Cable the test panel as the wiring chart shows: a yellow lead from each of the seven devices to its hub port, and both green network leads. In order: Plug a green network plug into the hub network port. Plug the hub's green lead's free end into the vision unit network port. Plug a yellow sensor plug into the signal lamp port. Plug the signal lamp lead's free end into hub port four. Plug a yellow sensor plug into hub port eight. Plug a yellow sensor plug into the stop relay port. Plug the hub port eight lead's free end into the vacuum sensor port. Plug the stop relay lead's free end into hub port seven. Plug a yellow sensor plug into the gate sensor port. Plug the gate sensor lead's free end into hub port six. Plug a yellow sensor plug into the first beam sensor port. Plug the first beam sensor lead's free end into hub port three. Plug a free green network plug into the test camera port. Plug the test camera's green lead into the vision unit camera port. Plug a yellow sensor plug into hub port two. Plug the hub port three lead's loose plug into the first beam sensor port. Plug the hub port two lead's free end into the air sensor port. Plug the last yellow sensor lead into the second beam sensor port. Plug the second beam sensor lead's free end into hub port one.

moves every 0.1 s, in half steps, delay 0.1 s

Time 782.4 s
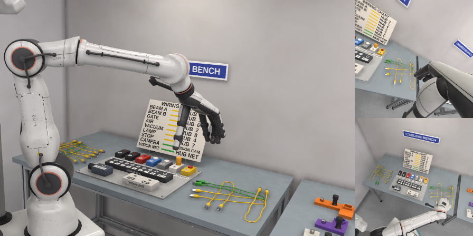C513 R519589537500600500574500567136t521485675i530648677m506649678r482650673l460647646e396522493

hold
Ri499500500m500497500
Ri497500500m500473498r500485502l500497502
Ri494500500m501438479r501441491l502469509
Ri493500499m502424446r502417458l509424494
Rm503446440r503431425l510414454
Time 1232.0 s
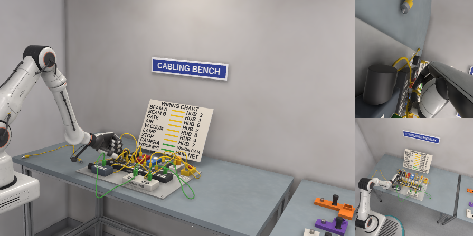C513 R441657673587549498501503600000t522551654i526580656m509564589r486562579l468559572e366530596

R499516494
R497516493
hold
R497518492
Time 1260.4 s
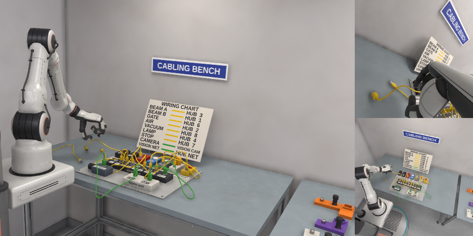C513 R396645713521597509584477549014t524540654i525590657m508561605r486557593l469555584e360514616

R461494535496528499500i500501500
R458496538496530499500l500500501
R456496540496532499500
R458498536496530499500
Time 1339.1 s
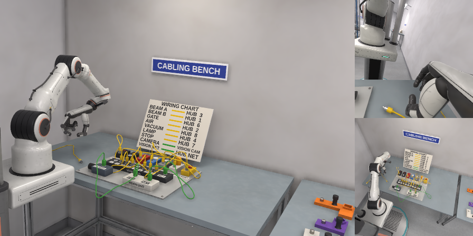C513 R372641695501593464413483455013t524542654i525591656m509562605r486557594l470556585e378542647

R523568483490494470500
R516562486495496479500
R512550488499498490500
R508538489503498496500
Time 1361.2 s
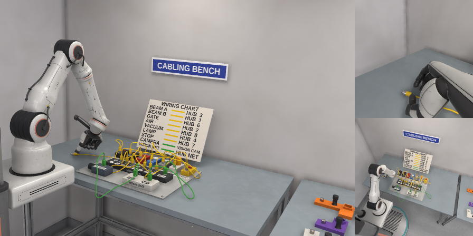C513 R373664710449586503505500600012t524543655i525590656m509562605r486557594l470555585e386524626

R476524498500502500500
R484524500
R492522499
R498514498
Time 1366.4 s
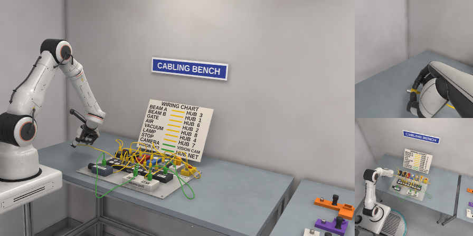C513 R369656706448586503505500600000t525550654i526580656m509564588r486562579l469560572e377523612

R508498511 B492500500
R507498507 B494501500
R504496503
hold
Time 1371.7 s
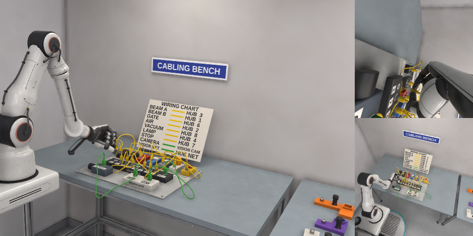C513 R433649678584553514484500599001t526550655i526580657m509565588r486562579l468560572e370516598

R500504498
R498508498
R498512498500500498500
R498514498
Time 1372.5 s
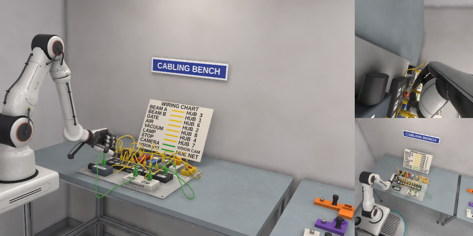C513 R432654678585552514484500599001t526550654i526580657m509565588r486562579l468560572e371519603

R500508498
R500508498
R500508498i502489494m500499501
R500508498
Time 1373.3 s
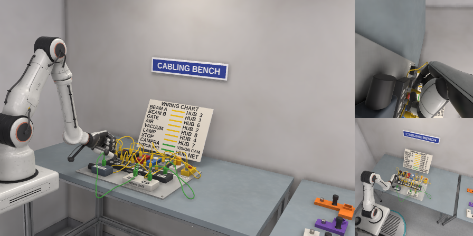C513 R432657678585551514484499599000t525551654i527580656m509564589r486562579l468560572e373521606

R501516496t505523488i505479488
R503516496
R501514496i504479488
Rt504522488
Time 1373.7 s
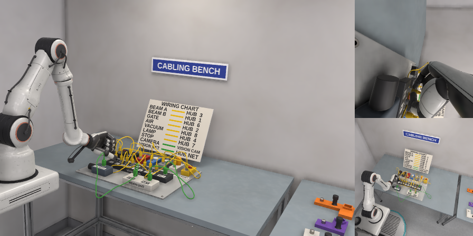C513 R432658678585551515483499599000t524551654i526580656m509564589r486562579l468560572e373522608

R503514496
hold
hold
Rt504517492i502483491
R501510496t501506498i500494497
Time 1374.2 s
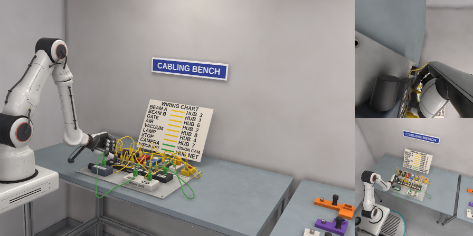C513 R432658678585551515483499599000t523551654i527580656m509564589r486562579l468560572e374523608

Rt500499500i500501500
R500506498t501498500
R500500498t501498500i500502500
R498492498t501498500i500502500
R492488497t500494501i499507500m500499503r500499502l500499502
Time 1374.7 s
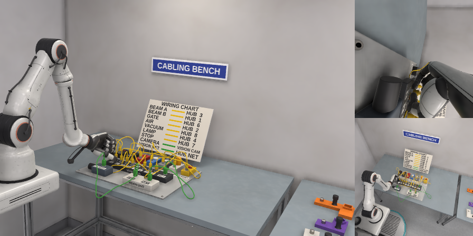C513 R432659678584552514484500599003t523549654i527582656m509564589r486562579l468560572e374523608

R484482496t501493501i498510500m500499508
R477472495i498507500m500498510r500497508l501497507
R474462496t501498500m500499510r500498505l502496506
R475448502m499500508r500498509l501498507
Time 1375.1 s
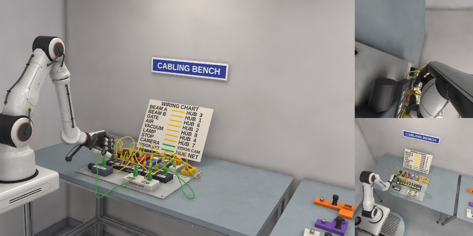C513 R429655677585551514484500599013t523542655i525591656m509562597r486560583l468558575e370520605

R477432507r500499507l501499505
R477424507m500500503r500499506l500501504
R481426507l501500503
R487440506m500500501
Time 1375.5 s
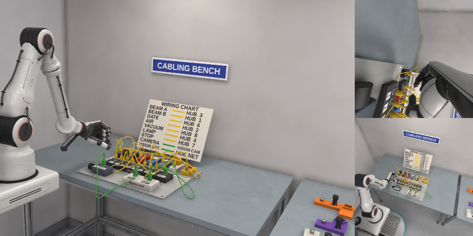C513 R424642679585551514483500599013t524542654i525591656m509562604r486557592l469555583e363512593

R491460505
R496482501
R500494500
hold
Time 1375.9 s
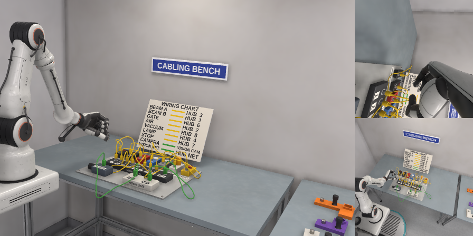C513 R421633680585552514484500599013t524542654i525591656m509561605r486557593l470555585e359509584

hold
R497488504t500497500i499503500
R495476509t500491500i499508500
R491458519t498487507i497512506
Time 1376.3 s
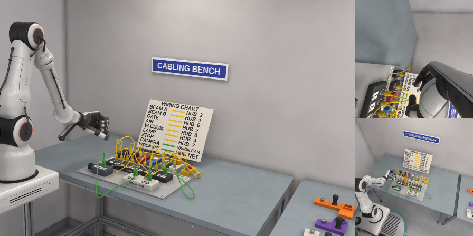C513 R421631681585551514484500599016t524540654i524593656m509562605r486557593l470555585e359509584

R490444525t496486515i497516517
R487426532t498487519i498516520
R482416538t501483514i500512512
R482412540t501483507i500515505
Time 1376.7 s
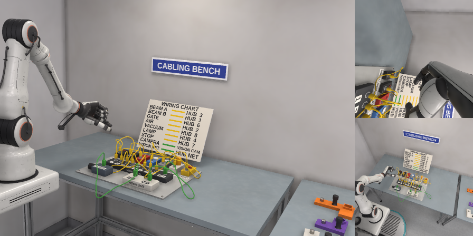C513 R419618687585551514484500599045t521522672i521614676m509562605r486557593l470555585e356507577

R482410542i500511501
R482408542t500493500
R482410540t500497500
R485422536
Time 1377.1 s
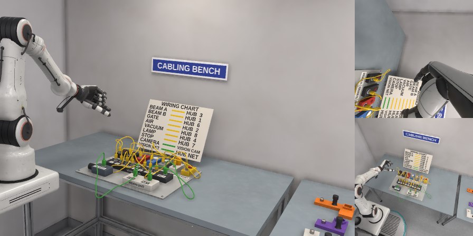C513 R415599696585551514484500599066t522507677i521627678m509562605r486557593l470555585e354506570

R487434530
R493454519
R496468512
R497484504
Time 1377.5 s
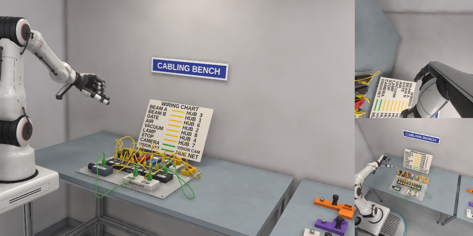C513 R412587702585551514484500599067t522506677i521627678m509562605r486557593l470555585e353505568

R500494500
hold
hold
hold
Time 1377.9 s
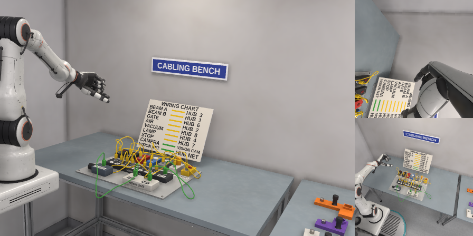C513 R412585703585551514484500599067t522506677i521627678m509562605r486557593l470555585e353505568

hold
hold
hold
hold
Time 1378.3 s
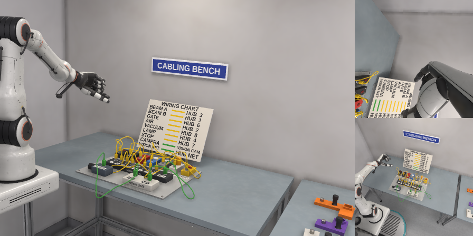C513 R412585703585551514484500599067t522506677i521627678m509562605r486557593l470555585e353505568

done
